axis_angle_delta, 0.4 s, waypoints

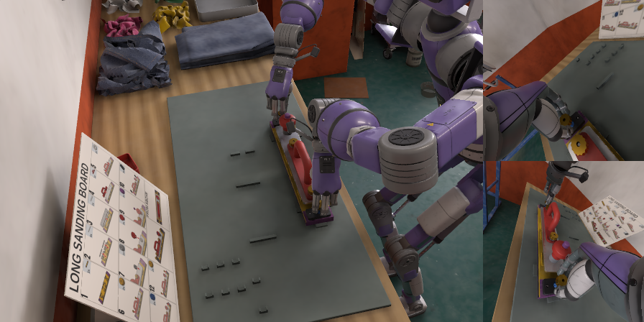R 426 -186 65, 0 0 -100, 55 84 0, 21, tips 15 28 125, 24 63 126, 7 64 126, -10 40 66. L 430 181 66, 0 0 -100, -23 -97 0, 21, tips 15 -27 124, 24 -62 126, 6 -63 126, -10 -40 66. Base. Camera 696 855 915, -9 -71 -70, -98 19 -7

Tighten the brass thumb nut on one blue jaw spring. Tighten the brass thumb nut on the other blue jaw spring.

right position: -0.1 -0.1 -0.1; rotation: 0.00 0.03 -1.00 16.2; gripper: 0.3; thumb: 0.1 1.7 -0.6; index: -0.2 -0.9 -0.4; middle: -0.1 -1.1 -0.4; ring: 0.0 0.0 -0.3
left position: 0.0 -0.1 0.0; rotation: 0.00 0.00 -1.00 16.0; gripper: 0.2; thumb: 0.2 -2.2 -0.7; index: -0.2 1.2 -0.5; middle: -0.1 0.9 -0.5; ring: 0.0 0.0 -0.3
base: 0.0 0.0 0.0
